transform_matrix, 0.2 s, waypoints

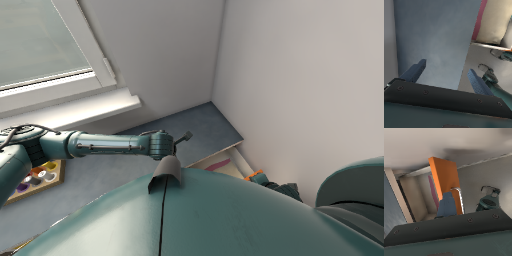R 235 -297 774, 41 -7 -91, -88 -29 -38, 0. L 371 39 890, 36 -2 -93, -91 -24 -35, 101. Base. Head -8 52. Camera 103 -10 1397, 61 -9 -79, -14 -99 0
right matrix: 0.242 -0.877 0.415 0.235 -0.953 -0.295 -0.066 -0.297 0.180 -0.380 -0.907 0.774; gripper: 0.000
left matrix: 0.216 -0.907 0.361 0.371 -0.971 -0.240 -0.023 0.039 0.108 -0.345 -0.932 0.890; gripper: 0.101
base: 0.000 0.000 0.000
head: -0.141 0.909

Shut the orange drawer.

right matrix: 0.237 -0.866 0.440 0.232 -0.955 -0.291 -0.058 -0.297 0.179 -0.407 -0.896 0.741
left matrix: 0.199 -0.911 0.361 0.380 -0.975 -0.221 -0.021 0.066 0.099 -0.348 -0.932 0.897; gripper: 0.107
